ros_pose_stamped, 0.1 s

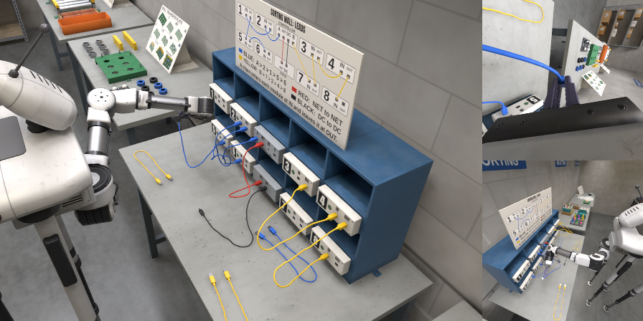R 698 411 261, -8 82 -56, -36 50 79, 11. Base. Camera 176 -976 1173, 39 68 -62, 87 -50 0
pose: {position: {x: 0.6975, y: 0.4110, z: 0.2612}, orientation: {x: -0.181, y: 0.864, z: 0.467, w: 0.049}}
gripper: {position: 0.0107}
base: {forward: 0.0000, left: 0.0000, turn_left: 0.000}

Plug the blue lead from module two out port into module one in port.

pose: {position: {x: 0.7141, y: 0.4132, z: 0.2702}, orientation: {x: -0.057, y: 0.845, z: 0.526, w: 0.080}}
gripper: {position: 0.0000}
base: {forward: -0.0001, left: 0.0000, turn_left: 0.000}
